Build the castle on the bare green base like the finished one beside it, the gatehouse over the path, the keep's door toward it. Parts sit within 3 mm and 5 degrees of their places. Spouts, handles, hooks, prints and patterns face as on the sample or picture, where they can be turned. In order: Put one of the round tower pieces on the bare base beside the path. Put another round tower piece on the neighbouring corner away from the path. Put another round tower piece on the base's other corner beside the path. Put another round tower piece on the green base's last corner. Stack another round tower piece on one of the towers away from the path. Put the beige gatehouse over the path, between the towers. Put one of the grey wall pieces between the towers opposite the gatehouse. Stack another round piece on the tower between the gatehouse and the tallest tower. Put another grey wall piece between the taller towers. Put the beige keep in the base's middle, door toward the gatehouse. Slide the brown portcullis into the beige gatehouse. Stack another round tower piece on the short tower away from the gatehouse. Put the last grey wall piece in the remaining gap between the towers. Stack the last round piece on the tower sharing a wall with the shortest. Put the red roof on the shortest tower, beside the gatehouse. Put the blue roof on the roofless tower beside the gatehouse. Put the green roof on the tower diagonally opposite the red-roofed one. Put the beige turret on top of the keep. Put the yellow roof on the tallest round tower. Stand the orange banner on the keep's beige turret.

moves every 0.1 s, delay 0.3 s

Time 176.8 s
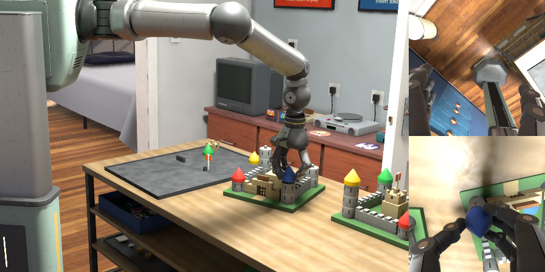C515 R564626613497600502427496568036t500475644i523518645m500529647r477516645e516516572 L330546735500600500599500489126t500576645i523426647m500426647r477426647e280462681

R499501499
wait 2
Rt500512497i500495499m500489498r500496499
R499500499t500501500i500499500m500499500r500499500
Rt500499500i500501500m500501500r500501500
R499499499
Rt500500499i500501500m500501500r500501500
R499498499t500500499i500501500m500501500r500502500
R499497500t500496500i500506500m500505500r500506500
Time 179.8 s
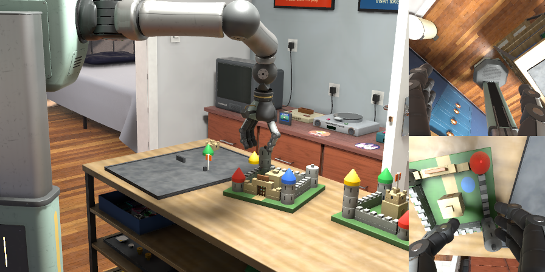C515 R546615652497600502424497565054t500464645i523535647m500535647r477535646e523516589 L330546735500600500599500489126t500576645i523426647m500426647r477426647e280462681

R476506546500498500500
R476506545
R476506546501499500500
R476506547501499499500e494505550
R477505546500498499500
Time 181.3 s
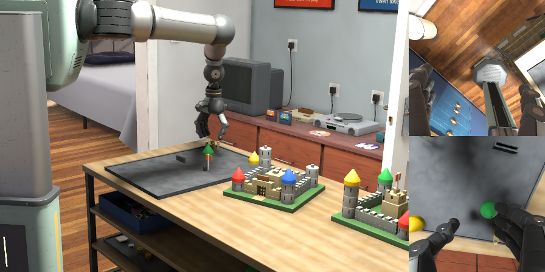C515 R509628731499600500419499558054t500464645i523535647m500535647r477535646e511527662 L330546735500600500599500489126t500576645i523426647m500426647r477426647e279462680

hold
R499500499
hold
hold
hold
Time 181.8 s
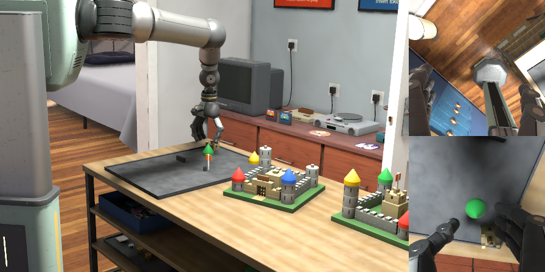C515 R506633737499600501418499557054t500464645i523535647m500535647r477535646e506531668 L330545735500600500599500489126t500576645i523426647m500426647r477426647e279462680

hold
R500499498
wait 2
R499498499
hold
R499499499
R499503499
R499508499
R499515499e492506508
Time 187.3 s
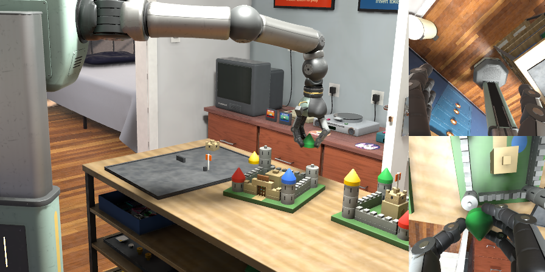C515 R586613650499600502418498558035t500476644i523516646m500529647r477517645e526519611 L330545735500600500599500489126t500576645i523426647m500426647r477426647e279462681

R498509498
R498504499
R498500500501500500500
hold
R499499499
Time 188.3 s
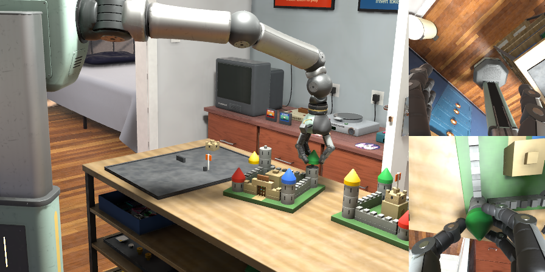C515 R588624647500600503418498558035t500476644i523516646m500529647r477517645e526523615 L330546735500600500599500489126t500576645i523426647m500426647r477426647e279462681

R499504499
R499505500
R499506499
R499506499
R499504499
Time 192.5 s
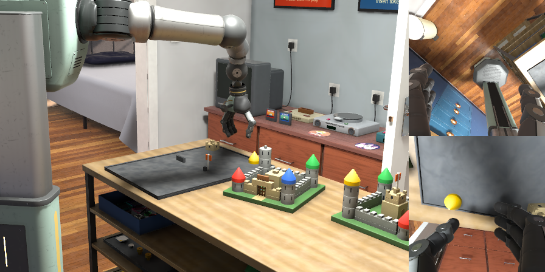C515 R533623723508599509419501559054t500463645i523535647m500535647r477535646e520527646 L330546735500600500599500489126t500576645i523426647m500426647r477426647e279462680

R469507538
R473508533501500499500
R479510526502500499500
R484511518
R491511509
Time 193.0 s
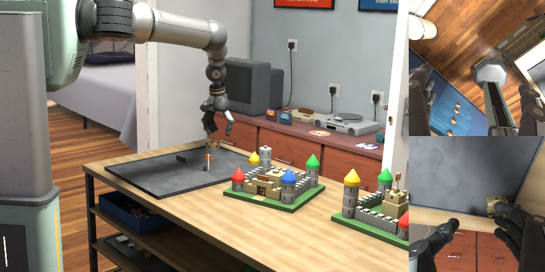C515 R516628747508599511420500560054t500463645i523535647m500535647r477535646e506532667 L330546735500600500599500489126t500576645i523426647m500426647r477426647e279462680

R496508503
hold
hold
hold
hold
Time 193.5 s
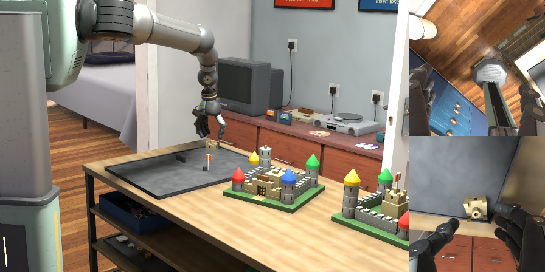C515 R511633754509599512420500560054t500463645i523535647m500535647r477535646e497536676 L330546735500600500599500489126t500576645i523426647m500426647r477426647e279462680

R499502499
R500507498
R499512498
R499516498
R499515498
R500512498t500502500i500498500m500498500r500498500
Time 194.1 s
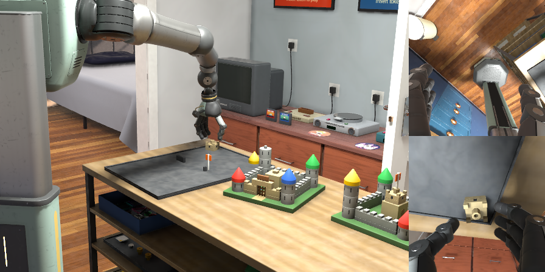C515 R511635754509599512420500560054t500463645i523535647m500535647r477535646e496537677 L330546735500600500599500489126t500576645i523426647m500426647r477426647e279462680

R499508498t500505500i500495500m500495500r500495500
R499504498m500495500
R499501499t500505500i500495500m500494500r500495500
Rt500505500i500495500m500494500r500495500
Rt500505500i500495500m500494500r500495500
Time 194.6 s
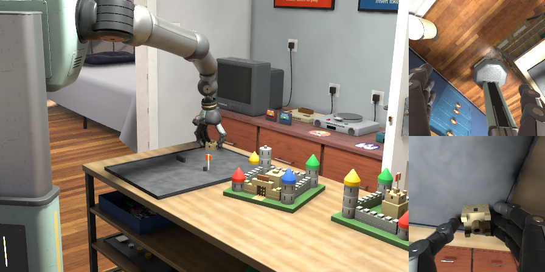C515 R511642754509599512420500560053t500464645i523534647m500534647r477534646e493541678 L330546735500600500599500489126t500576645i523426647m500426647r477426647e279462680

Rt500506500i500495500m500494500r500495500
Rt500506500i500495500m500494500r500495500
Rt500501500i500495500m500499499r500495500
R499497498t500506498i500497499m500496498r500498499
R499493498t500517495i500493498m500491497r500494498
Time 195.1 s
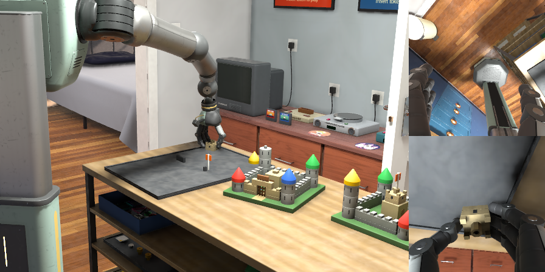C515 R511643754509599513420500560037t500471645i523526647m500526647r477526647e492541678 L330546735500600500599500489126t500576645i523426647m500426647r477426647e279462680

R500487497t500526490i500489496m500486496r500489496
R502479493t500527489i500487496m500486496r500488496e512486494
R504474487i500486496m500485496r500487497
R510473475m500484496
R515474463
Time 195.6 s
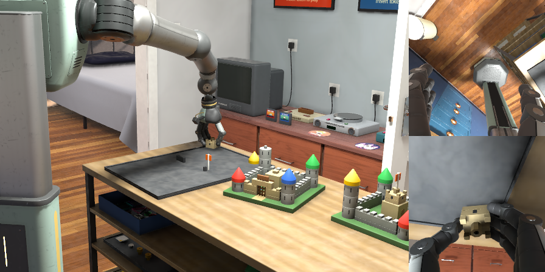C515 R511640754509599513420500560034t500473645i523524647m500525647r477524646e494540677 L330546735500600500599500489126t500576645i523426647m500426647r477426647e279462680

R519479455t500525491r500487496
R520483452500499501500
R521486450
R521487450
R520488451
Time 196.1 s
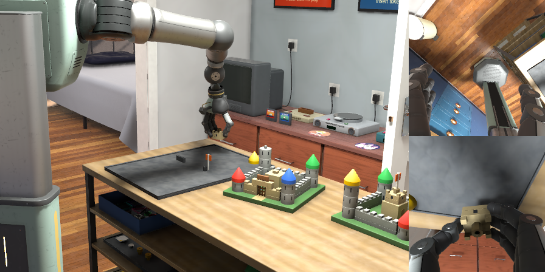C515 R518627736509599513420500560034t500473644i523524647m500525647r477524647e511531660 L330545735500600500599500489126t500576645i523426647m500426647r477426647e279462680

R521488450
R521487450
R521487451
R521487450
R521487450500499501500
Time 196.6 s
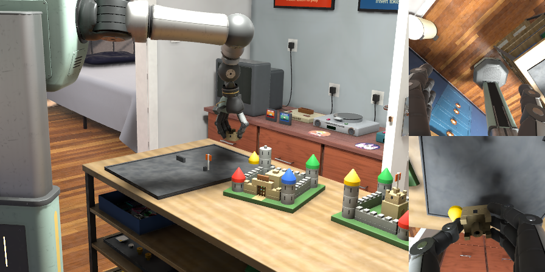C515 R530621709509599513419499559034t500473644i523524647m500525647r477524646e524525633 L330546735500600500599500489126t500576645i523426647m500426647r477426647e279462681

R520488451
R520488450
R521488451e495490458 Le502500502
R522488450
R521491450
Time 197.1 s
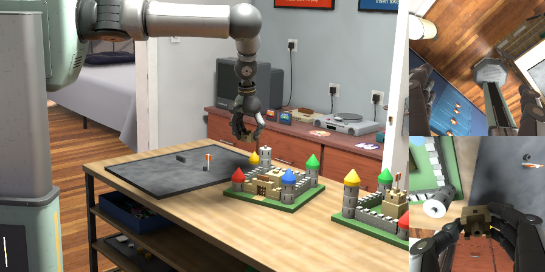C515 R541615683508599513419498558034t500473644i523524647m500525647r477524646e526518607 L330545735500600500599500489126t500576645i523426647m500426647r477426647e279462681

R521494449
R519500452
R518506457e491496477
R514515466
R509521477
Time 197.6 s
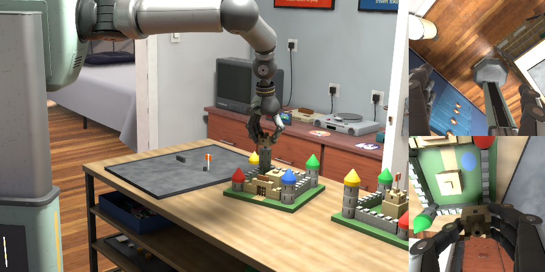C515 R552610656507599514419498558034t500473644i523524647m500525647r477524646e521511584 L330545734500600500599500489126t500576645i523426647m500426647r477426647e280462681

R504524487
R501524495
R499518499
R499510499
hold
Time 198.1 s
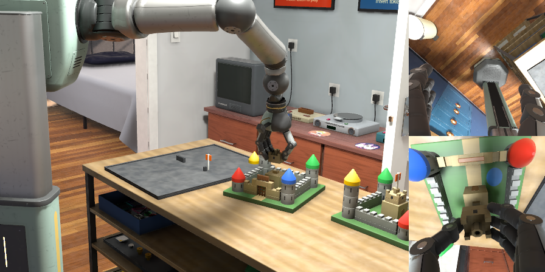C515 R558621642507599513419498558034t500473644i523524647m500525647r477524646e519510578 L330545735500600500599500489126t500576645i523426647m500426647r477426647e280462681

R499500498
hold
hold
hold
hold
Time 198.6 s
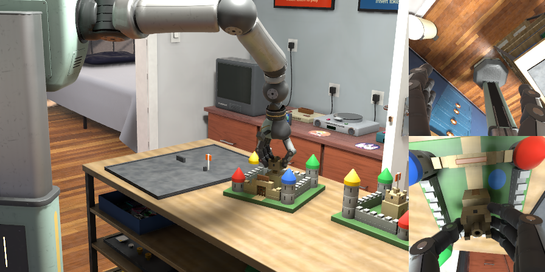C515 R558625642507599513419498558034t500473644i523524647m500525647r477524646e520511580 L330546735500600500599500489126t500576645i523426647m500426647r477426647e280462681

R499498500
R498498501
R498499500
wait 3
R499500499501499501500
R498502499
R498504499501500500500
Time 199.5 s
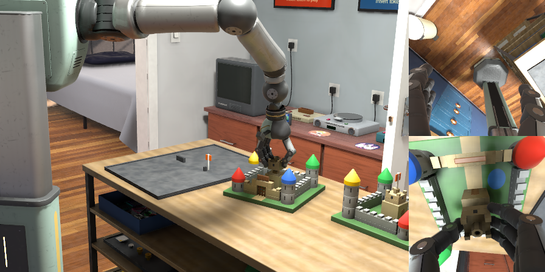C515 R558625642507599513419498558034t500473644i523524647m500525647r477524646e520511580 L330546735500600500599500489126t500576645i523426647m500426647r477426647e280462681

R499505499
R499505499
R499506499
R499506499
R499506499
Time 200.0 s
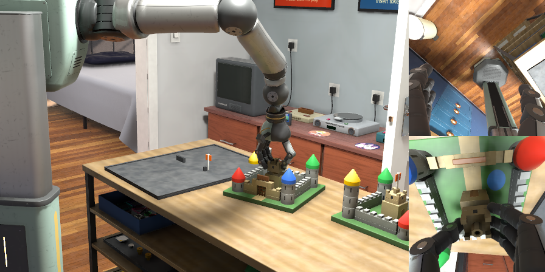C515 R558627642506599515418497558034t500473644i523524647m500525647r477524646e520512581 L330546735500600500599500489126t500576645i523426647m500426647r477426647e280462681

Rt500524491i500485495r500486495
hold
R499503499
hold
Rt500519494i500489497m500488497r500490497
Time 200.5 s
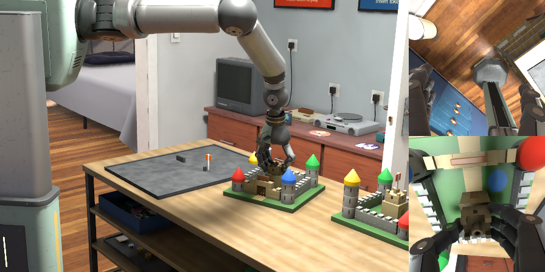C515 R558630642507599515419497558034t500473644i523524646m500525647r477524646e520512582 L330546735500600500599500489126t500576645i523426647m500426647r477426647e280462681

R499501499t500507498i500496499m500496499r500496499
R499500499t500499500i500501500m500501500r500501500
R499499499
Ri500501500m500501500r500501500
R499498499t500499500m500501500
R499497499t500497500i500503500m500503500r500503500
R499493499t500493500i500508500m500508500r500507500
R499487499t500491500i500510500m500508500r500510500
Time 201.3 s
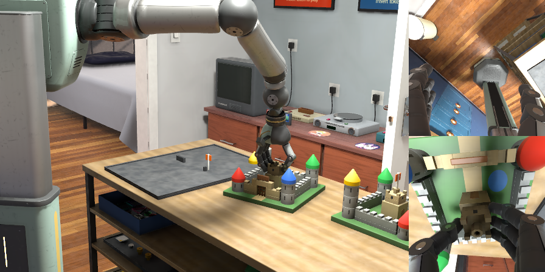C515 R558630642506599515419497558038t500471645i523526647m500527647r477526646e520512582 L330546735500600500599500489126t500576645i523426647m500426647r477426647e280462681

R498478500t500494500i500507500r500507500e496498490
R498471502t500499500i500501500m500500499r500501500
R497471510500499501500t500499500i500499500m500500499r500501500
R496477518499499501500i500499500
R495484533498498501500m500501500
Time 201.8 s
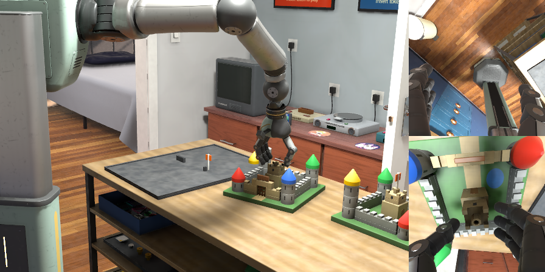C515 R558623643507599515418497558053t500464645i523535647m500535647r477535646e519511579 L330546735500600500599500489126t500576645i523426647m500426647r477426647e280462681

R493490543497497501500
R492498549497497502500
R491503552497497502500
R491506550497497501500
R491508551497497501500
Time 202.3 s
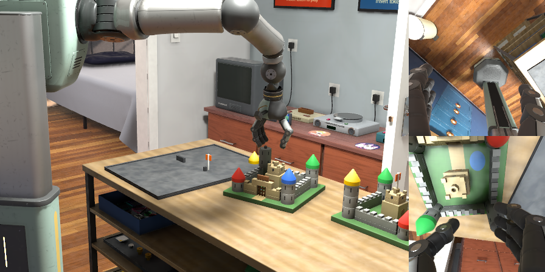C515 R556613659504599512416497555053t500464645i523534647m500534646r477535646e522512586 L330545735500600500599500489126t500576645i523426647m500426647r477426647e280462681

R491509551497497501500
R491510550497497501500e497515560
R491512550497497501500e491514561
R492512548498498500500e488513561
R492516541498498500500
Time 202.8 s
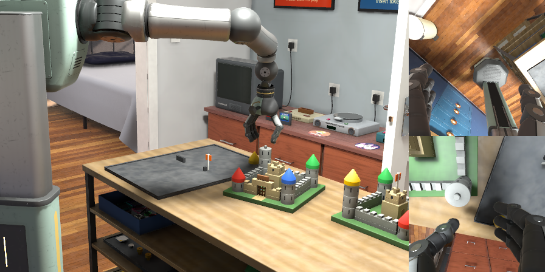C515 R552618687500600506414497550053t500463645i523534647m500534646r477535646e526520615 L330545735500600500599500489126t500576645i523426647m500426647r477426647e280462681

R494517535498498500500
R495519524499498500500
R497517515500499500500
R499513506
R499508501
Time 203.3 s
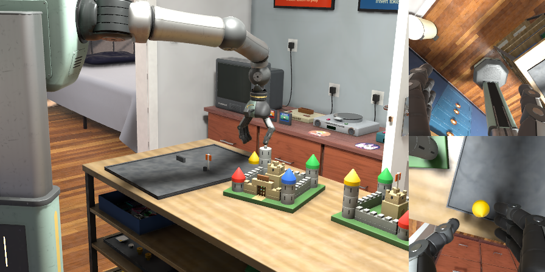C515 R549626709498600501412498547053t500463645i523534647m500534646r477535646e519528646 L330546735500600500599500489126t500576645i523426647m500426647r477426647e279462681

R499503499
R498500499
hold
hold
hold
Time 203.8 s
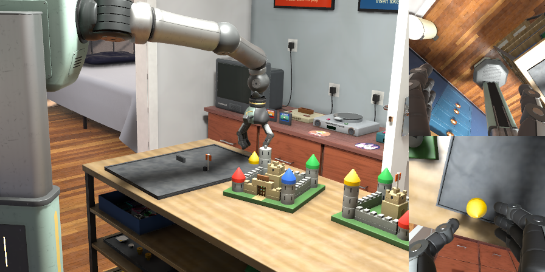C515 R549633713498600501411498546053t500463645i523534647m500534646r477535646e515532654 L330545735500600500599500489126t500576645i523426647m500426647r477426647e279462680

hold
hold
R498498498
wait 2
R499498498
hold
R499501499
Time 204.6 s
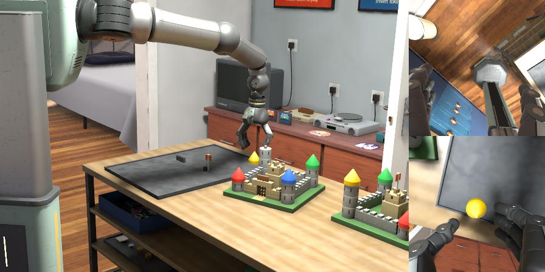C515 R548633713498600501411498546053t500463645i523534647m500534646r477535646e515532653 L330546735500600500599500489126t500576645i523426647m500426647r477426647e279462680

R499505499
R499511499499500500500
R498518499
R498521499
R499518499
R499513499t500503500i500496500m500497500r500497500
R499508498t500507500i500493500m500493500r500493500
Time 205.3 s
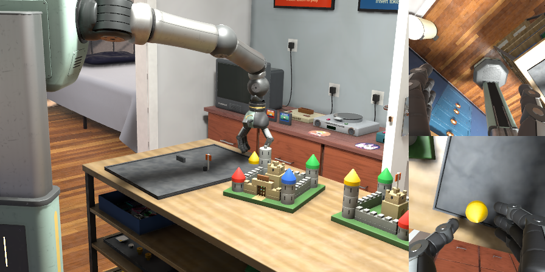C515 R548638713498600500411498546053t500463645i523534647m500534646r477535646e513535656 L330545735500600500599500489126t500576645i523426647m500426647r477426647e279462680

R498504498t500510500i500490500m500490500r500490500
R497503499500499500500t500511500i500489500m500489500r500488500
Rt500512500i500488500m500488500r500488500
Rt500512500i500488500m500489500r500488500
Rt500501500i500496500m500498499r500495500
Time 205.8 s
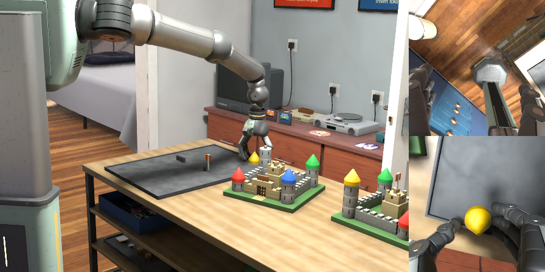C515 R549644713499600500412499547045t500466645i523529647m500529646r477530646e510539660 L330545734500600500599500489126t500576645i523426647m500426647r477426647e279462681

Rt500509497i500498498m500492497r500499499
Rt500519493i500494496m500487495r500497497
Rt500527489i500490495m500484495r500493496
Rt500525491m500483495
Rt500522492i500490497m500482495r500496499
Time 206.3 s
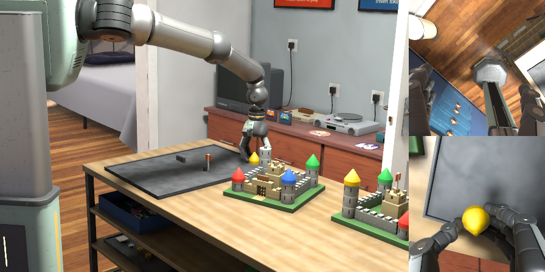C515 R549645713498600500411499546038t500470645i523519647m500526647r477517646e509540660 L330546735500600500599500489126t500576645i523426647m500426647r477426647e279462681

Rt500520493m500481495r500499500
R499495498t500516495i500491498m500483496r500501501
R499490498
R499482496
R500473491m500482495
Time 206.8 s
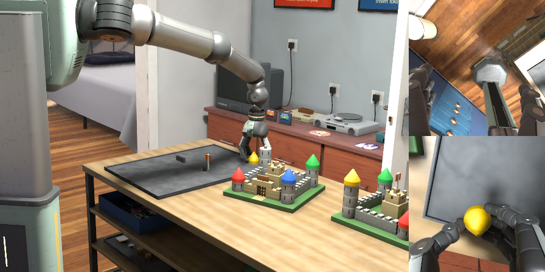C515 R549645713498600500411498546036t500474644i523519646m500528647r477512643e509540660 L330546735500600500599500489126t500576645i523426647m500426647r477426647e279462681

R501466481500499500500
R502462470500497500500
R504463460500496501500t500517495r500499500
R505466456500496501500
R505470455499496501500t500520493i500489496m500480494r500498499
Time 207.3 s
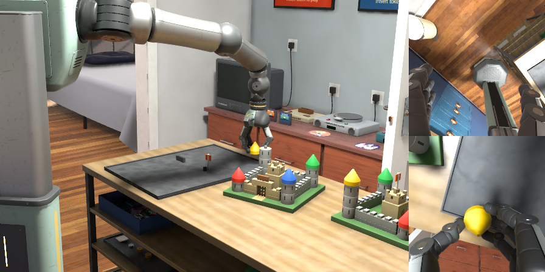C515 R549633708499600500410499544037t500474644i523519646m500528647r477513644e517533650 L330546735500600500599500489126t500576645i523426647m500426647r477426647e279462680

R505472455499496501500t500522492i500488496m500479494r500497499
R505477458500496501500t500523492i500487496m500478494
R504482463500497500500t500523491
R503490469499498500500t500521493i500489496m500479494r500499500
R502498477t500515495i500492497m500482495r500502501
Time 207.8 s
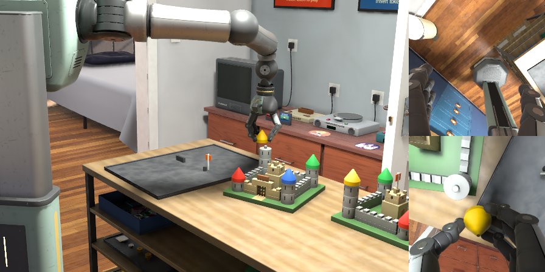C515 R552616685498600500407498538036t500474644i523519646m500528647r477512644e526522623 L330545735500600500599500489126t500576645i523426647m500426647r477426647e279462681

R501504485500499501500
R500507493
R500506498r500501500
R499502499
hold
